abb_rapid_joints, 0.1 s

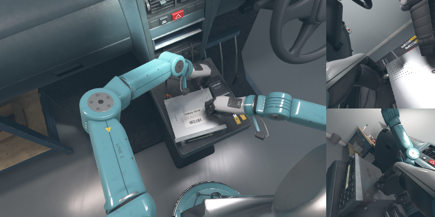R joints 56 32 -72 112 50 -36 5, 435 49 64, 15 37 -92, 32 86 40, 0, tips 14 48 122, 21 51 126, 7 50 124. L joints 93 27 -108 75 114 -35 -29, 563 70 31, -7 -4 -100, -44 90 -1, 7, tips 14 -35 125, 20 -57 126, 4 -57 125. Torso joints 270. Base. Camera 159 179 804, 38 5 -93, -4 -100 -7
T_ROB_R: MoveAbsJ [56.3,31.8,-71.9,111.9,50.3,-35.9,4.5], vmax, fine, tool0;
T_ROB_R: g_MoveTo 0.0;
T_ROB_R: Set_thumb [14.4,48.5,121.5];
T_ROB_R: Set_index [21.3,50.7,125.7];
T_ROB_R: Set_middle [6.8,50.0,124.3];
T_ROB_L: MoveAbsJ [93.2,27.5,-108.5,75.5,113.6,-34.8,-28.9], vmax, fine, tool0;
T_ROB_L: g_MoveTo 7.3;
T_ROB_L: Set_thumb [14.3,-35.0,124.5];
T_ROB_L: Set_index [19.9,-57.3,126.2];
T_ROB_L: Set_middle [3.6,-57.2,125.2];
Set_torso [269.8];
Set_base [0.0,0.0,0.0];

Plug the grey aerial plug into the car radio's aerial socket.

T_ROB_R: MoveAbsJ [55.6,31.0,-72.9,109.7,50.0,-35.6,3.8], vmax, fine, tool0;
T_ROB_R: Set_thumb [19.1,72.0,108.9];
T_ROB_R: Set_index [19.1,29.3,115.1];
T_ROB_R: Set_middle [5.2,39.5,119.2];
T_ROB_L: MoveAbsJ [93.0,27.4,-108.1,75.1,114.1,-35.5,-29.6], vmax, fine, tool0;
T_ROB_L: g_MoveTo 0.0;
T_ROB_L: Set_thumb [18.1,-54.8,117.5];
T_ROB_L: Set_index [20.3,-42.5,120.3];
T_ROB_L: Set_middle [4.0,-52.8,123.6];
Set_torso [268.8];
Set_base [-0.1,0.0,0.0];
